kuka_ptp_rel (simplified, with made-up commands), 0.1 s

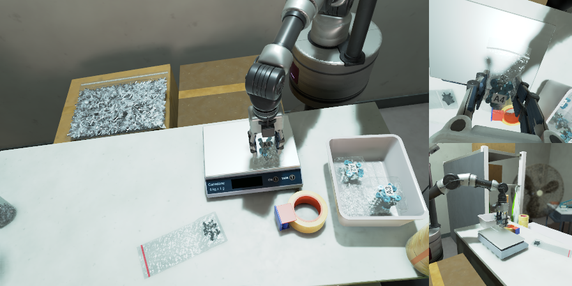R joints -58 52 51 0 77 -32, 362 531 143, 0 0 -100, -100 0 0, 56. Torso joints 23. Camera 439 1044 899, 8 -58 -81, -99 6 -14

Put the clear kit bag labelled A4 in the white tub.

PTP_REL {A1 -1.24, A2 -0.98, A3 -1.70, A4 -0.39, A5 2.92, A6 5.54}
GRIP(53.9)
